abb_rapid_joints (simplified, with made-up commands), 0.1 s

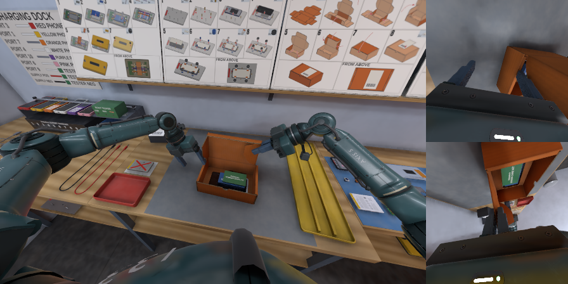R joints 53 35 -46 90 -84 74 -49, 514 -72 150, 4 77 -64, -100 5 0, 5. L joints 72 47 -82 90 97 -70 34, 492 168 58, -2 -41 -91, -8 -91 41, 91. Torso joints 392. Base. Camera 111 15 510, 75 14 -65, 18 -98 0
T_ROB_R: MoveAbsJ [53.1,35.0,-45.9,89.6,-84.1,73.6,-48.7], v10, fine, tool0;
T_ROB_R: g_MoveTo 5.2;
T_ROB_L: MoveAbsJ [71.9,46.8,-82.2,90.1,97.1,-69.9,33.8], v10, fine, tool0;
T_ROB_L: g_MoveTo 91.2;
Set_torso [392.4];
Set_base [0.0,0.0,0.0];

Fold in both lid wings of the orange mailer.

T_ROB_R: MoveAbsJ [53.2,34.8,-46.0,89.3,-84.2,73.6,-48.5], v20, fine, tool0;
T_ROB_R: g_MoveTo 0.2;
T_ROB_L: MoveAbsJ [71.7,45.7,-83.4,89.4,95.2,-70.0,34.9], v80, fine, tool0;
T_ROB_L: g_MoveTo 90.4;
Set_torso [391.6];
